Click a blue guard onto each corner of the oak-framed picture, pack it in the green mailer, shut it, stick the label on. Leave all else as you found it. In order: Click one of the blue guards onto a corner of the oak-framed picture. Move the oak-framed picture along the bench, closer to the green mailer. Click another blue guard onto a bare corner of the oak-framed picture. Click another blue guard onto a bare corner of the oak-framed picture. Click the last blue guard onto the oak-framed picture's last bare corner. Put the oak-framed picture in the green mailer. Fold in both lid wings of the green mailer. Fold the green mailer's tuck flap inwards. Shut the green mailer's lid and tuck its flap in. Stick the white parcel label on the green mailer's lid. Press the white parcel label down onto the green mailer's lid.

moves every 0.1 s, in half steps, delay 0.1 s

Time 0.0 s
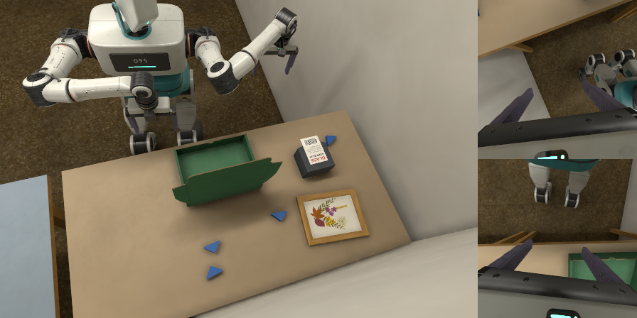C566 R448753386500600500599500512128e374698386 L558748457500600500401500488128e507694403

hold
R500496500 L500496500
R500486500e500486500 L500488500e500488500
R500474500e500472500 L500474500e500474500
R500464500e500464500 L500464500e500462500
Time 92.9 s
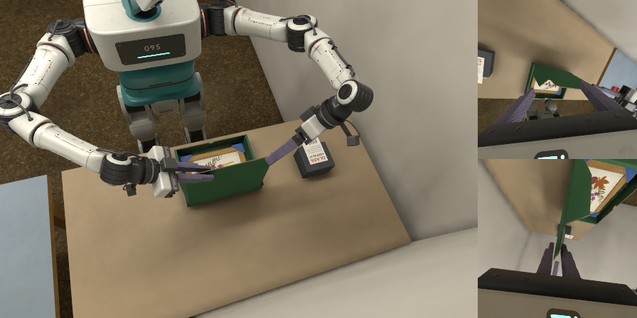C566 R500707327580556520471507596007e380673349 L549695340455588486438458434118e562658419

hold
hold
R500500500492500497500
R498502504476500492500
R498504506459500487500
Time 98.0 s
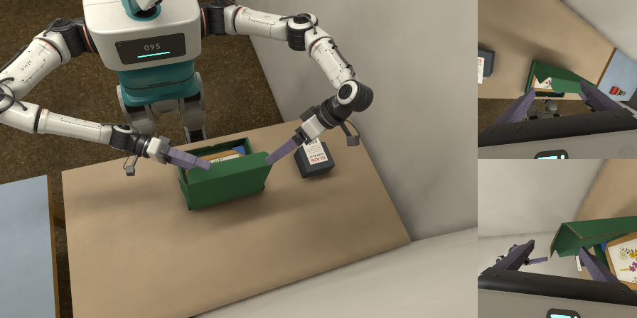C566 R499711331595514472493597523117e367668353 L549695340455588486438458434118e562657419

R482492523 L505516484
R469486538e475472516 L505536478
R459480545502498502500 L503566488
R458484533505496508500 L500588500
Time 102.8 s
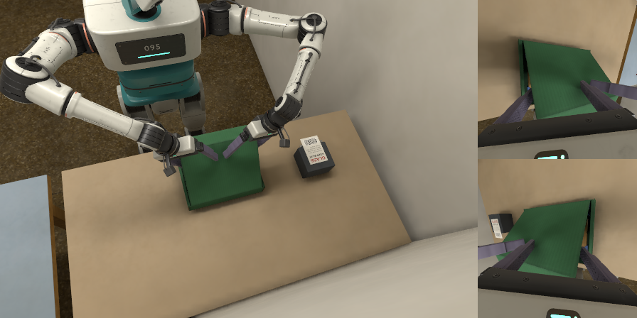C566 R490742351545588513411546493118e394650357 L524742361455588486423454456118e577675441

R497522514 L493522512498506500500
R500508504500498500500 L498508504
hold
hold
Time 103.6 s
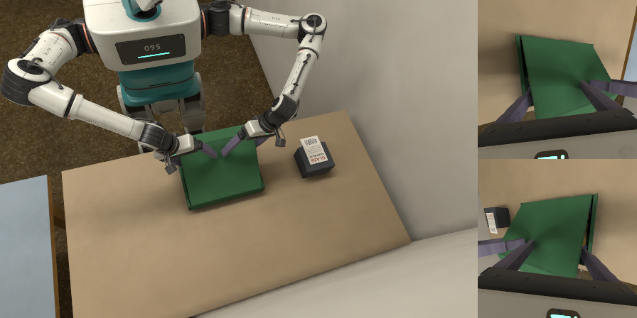C566 R489746354545588514412546490118e394651357 L523746364455588486421454460118e578677443

R462530502 L529524510496506498500
R460528499 L526528498496510496500
R460512497 L517528481496510494500
R460490495 L508524472496510494500
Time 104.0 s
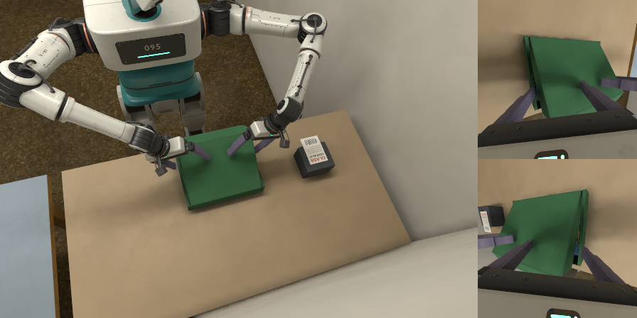C566 R481752354546588514412547490128e389652356 L529752365456589487418454466118e579679446

R462460492 L506520470496510494500
R466442492500496502500 L506520474496508494500
R478442507497480508500 L503514482498506494500
R486452523495464514500
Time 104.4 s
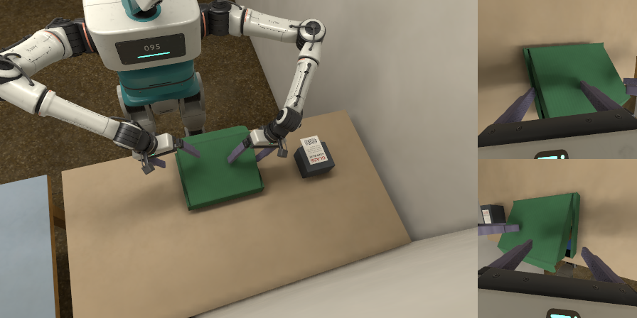C566 R473743353544589515412546487128e379649358 L530756359459590487414457473118e577679439

R496464536493454518500
R501474542491450519500
R505480542489448517500
R508482539487448515500
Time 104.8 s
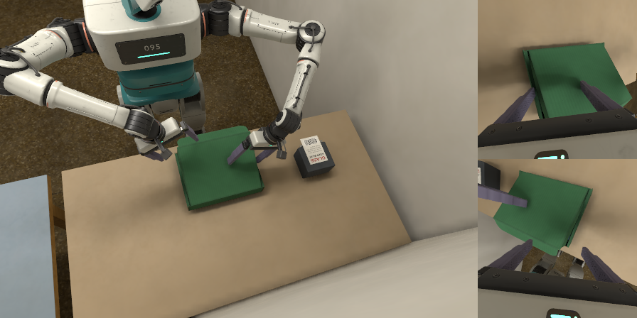C566 R472735361525595521418532453128e385646359 L530756359459590488413457474118e577679438

R512486535485448515500
R518492531483446515500e569484518
R526496528483446513500e571488521
R531500524481446509500e569492522
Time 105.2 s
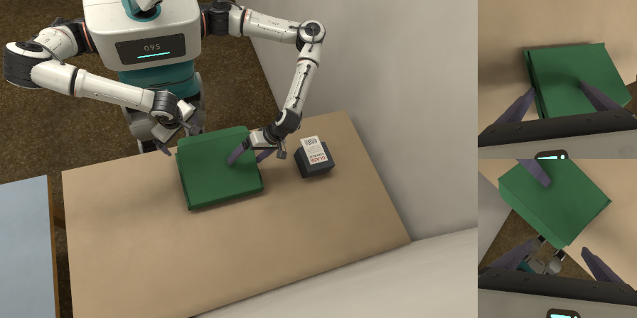C566 R476733368506599515441516421128e398643362 L530756359459591488413458474118e577679438

R535506520480444507500
R537510516478442505500
R543512513478444503500
R545514511478444501500
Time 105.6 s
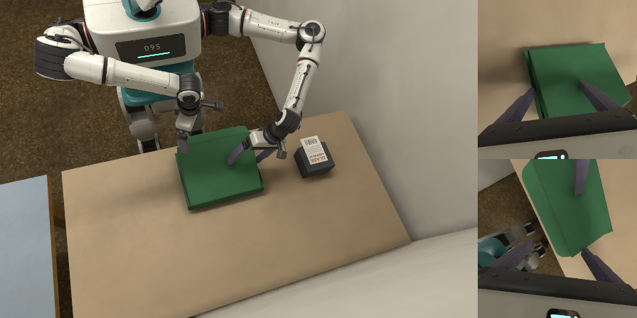C566 R483734372498600500480499402128e413642367 L530756359459591488413458473118e577679438

R547516513478446497500
R547518513478448495500
R535516510482458495500
R522514505488472495500
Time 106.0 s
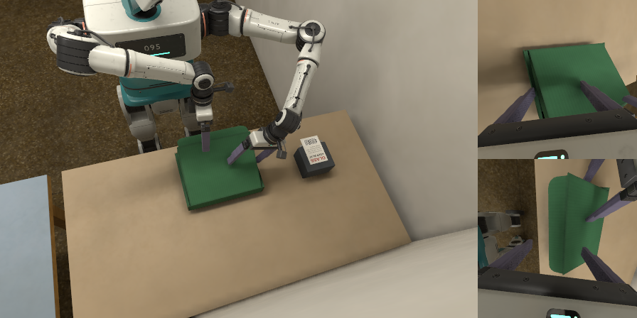C566 R493738375503599483520483404128e423643372 L530756359459591488413458473118e577679438

R510510501496486498500 L500502500500500500500
R502506500
R500504498500500500500
hold
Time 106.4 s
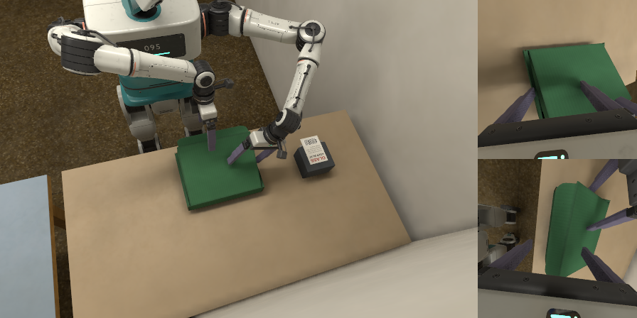C566 R495740375506598480529479407128e425643373 L530756359459590488414457473118e577679438

R500502500
hold
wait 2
R500500500500500500472 L498512500
R500502500 L498522498
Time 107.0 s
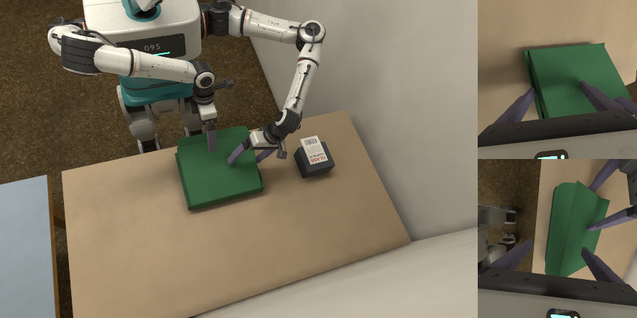C566 R495740375506598480529479407128e425643373 L530756359459590488414457473118e577679438

R500514494 L498526498500502498500
R503528486 L498526498
R505534484 L500528498
R505536482 L500536498e498506494
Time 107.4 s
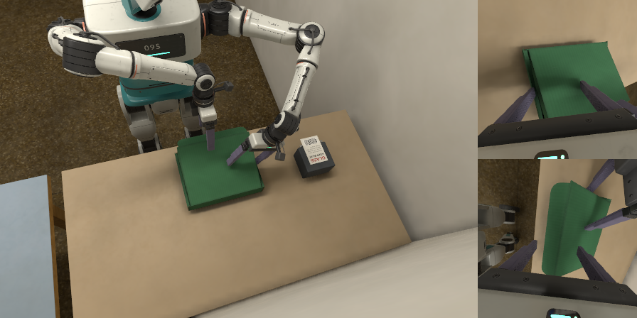C566 R496743374506598480529479407100e425645372 L530759359459591488413458474118e577681437

R505536480 L500536498e498504494
R505534478500502500500
R507530480
R507528482
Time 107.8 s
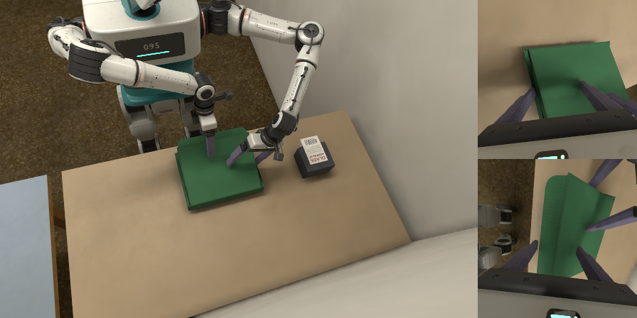C566 R496750371506598480528479406100e428649371 L530760359462592488412460473117e576679436

R509526479
R510524475e497530482
R510520473
R510518473
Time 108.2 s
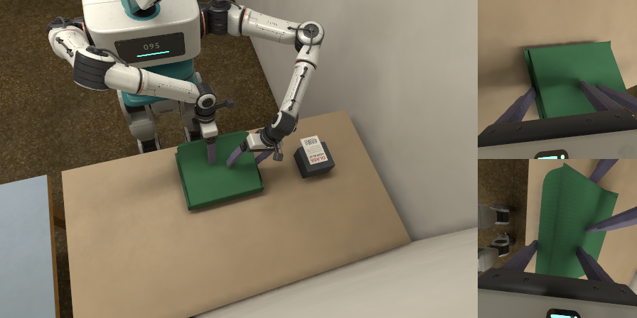C566 R497755368506598480528479406100e429654368 L530760359462592488412461473117e576679435

R510514473
R510514471
R510514473502500500500
R510510477
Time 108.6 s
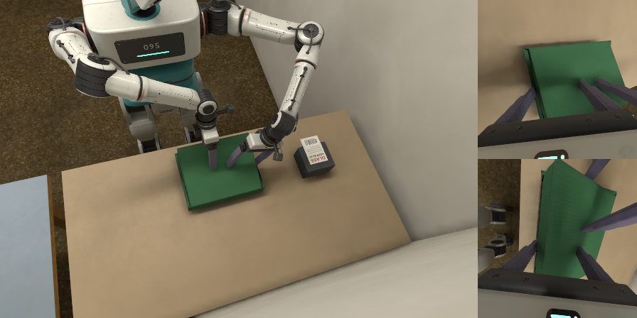C566 R498758363506598479528479407100e429657367 L530760358463592488412461473117e576679435

R507508482
hold
L500532500
hold
hold
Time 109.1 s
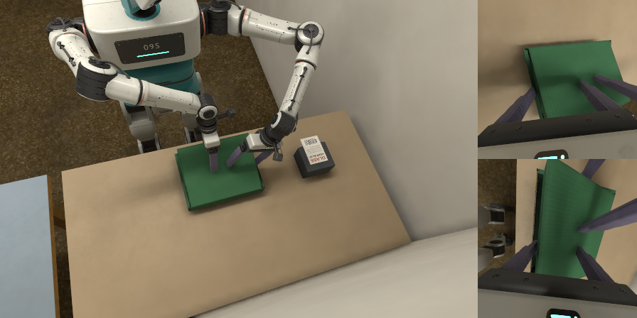C566 R499758361506598480529479406100e429659366 L530760358463592488412461473117e576679435

R503512492
R503520492504500500500
R502528496514500505500
R500532500524500508500
R497528508524500508500
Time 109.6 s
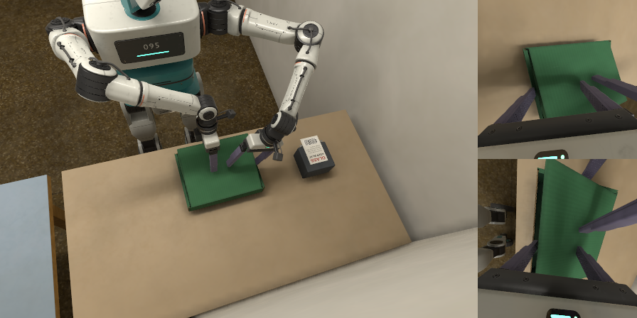C566 R499760362505598483529482406100e429661365 L530760358463592488412461473117e576679435

R495518516518500505500
R492516526514500505500
R490516529
R492520528
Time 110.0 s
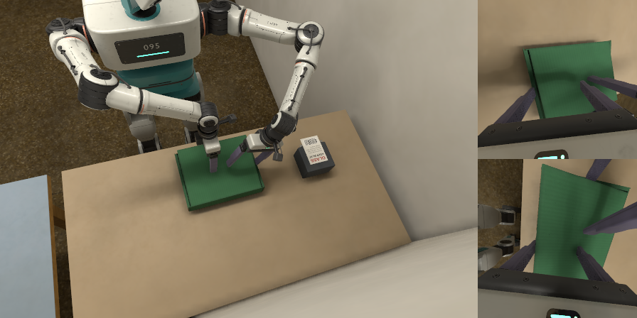C566 R498763364503600491529491405101e429665364 L530760358463592489412461473117e576679435

R497522514
R499524508
R502524506
R502520506
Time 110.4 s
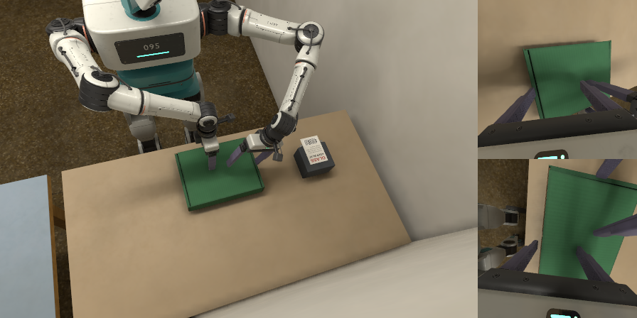C566 R497766367502600493529493405100e429666363 L530760358463592488412461473117e576679435

hold
hold
hold
R502484504 L500506500497502508460
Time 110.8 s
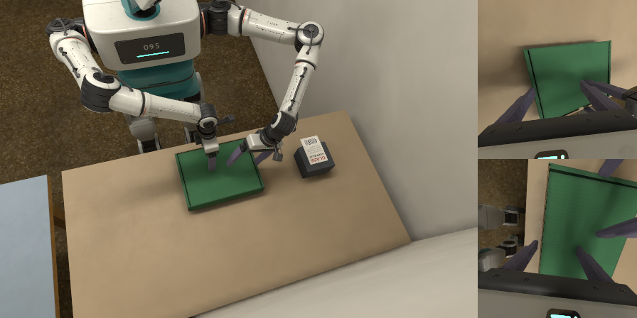C566 R497767367502600493529493405100e429667363 L530760358463592488412461473117e576679435

R500460504 L500478500497500510460
R496436500 L498446498497494510460
R482432503 L498424496495486510460
R452454497 L507436490493470512460e509488541
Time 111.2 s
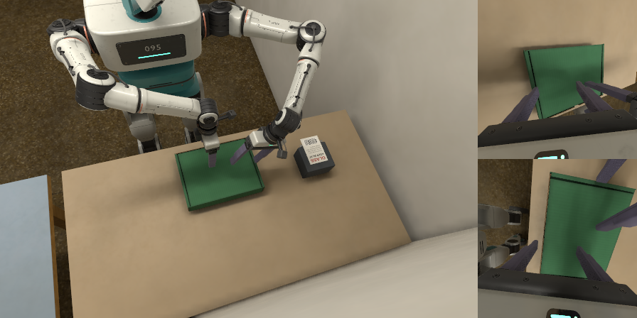C566 R496757367502600495529495405100e427663363 L530753358460591487414458470086e577679438

R422484493 L521458479493454516460e511496549
R404504490 L534478472491448515460e511502553
R398512491 L542488471489448513460e509510549
R398514491e419478487 L542494471489450513460
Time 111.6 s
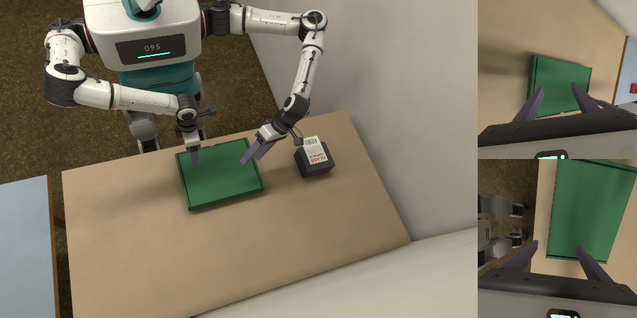C566 R479754366502600495529494405100e413655359 L535744354459585467434447447061e579677448

R400512490 L542498471487450511468
R402512490 L542498473485452509500
R406512492 L542498473486452507500
R426512493 L544500475486452507500
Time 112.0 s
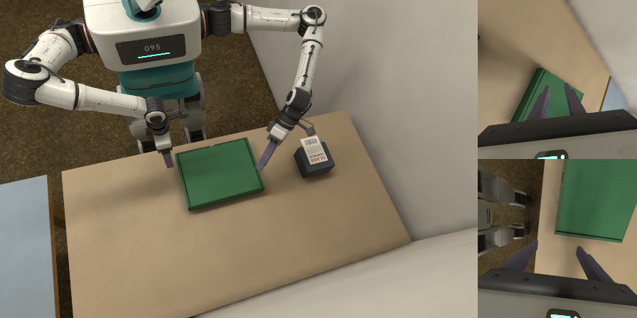C566 R457757363502600495529495405100e394651357 L545743347469577445462436433025e580681457

R448508495 L546498475486454505500
R474504498 L546498475486454505500
R492502499 L546498475486454503500
L548498477486456501500
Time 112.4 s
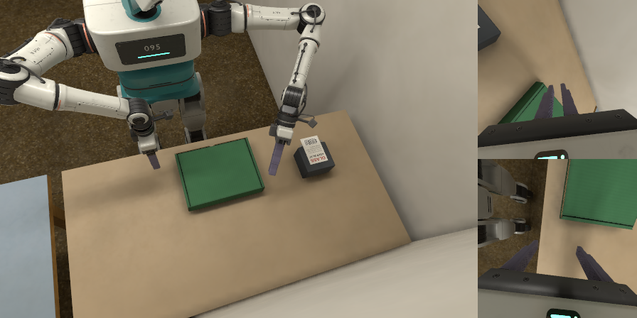C566 R448758363502600495529495405100e383651357 L554743342488569429489428432018e580682461

L548496477486460501500
L541496481488466499500e501500488
L531496484490476499500e499496484
L519498491494486500500
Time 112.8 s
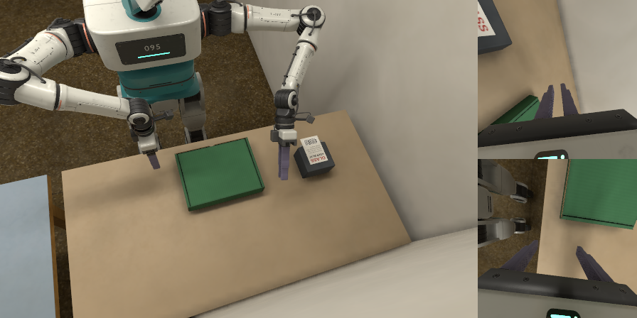C566 R448758363501600495529495405100e383651357 L564742337509562422507422438018e580683460

hold
hold
hold
B497500501
B488500504
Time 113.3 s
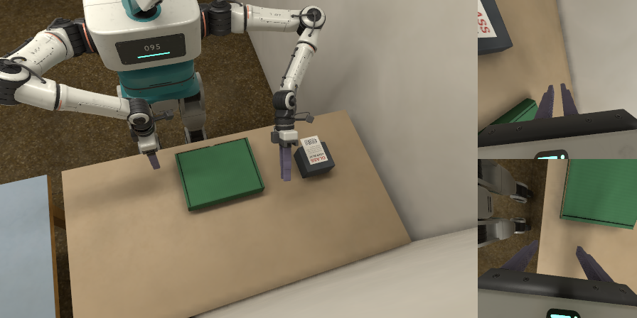C566 R448758363501600495529495405100e383651357 L565742337512561422509421440018e580683459

B475500509
B462500513
B451499516
B444499519
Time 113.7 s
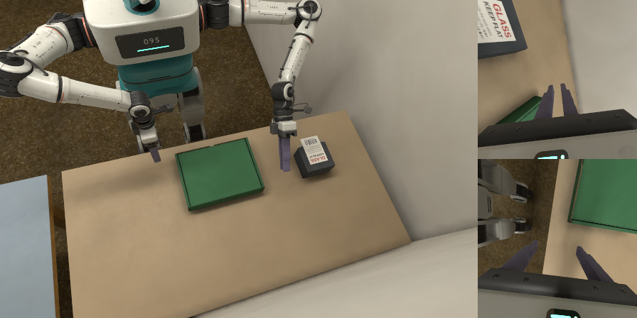C566 R447758372501600495532495405100e383651365 L565742349514561422510421440018e577683471

B440499520
L500500502 B439499521
B440499520
B445499519
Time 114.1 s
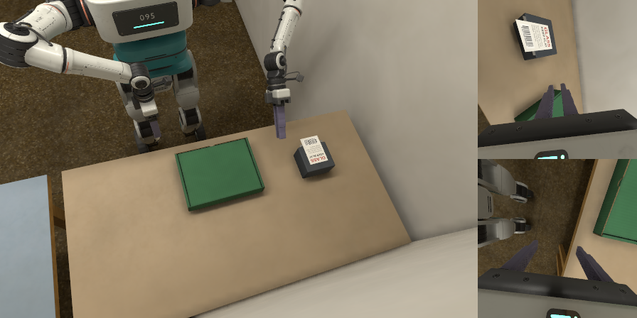C566 R444758398502600495537495407100e380651386 L563742382518561423514421441018e568683505

B453499516
B463499513
L500502496 B475500508
B489500504
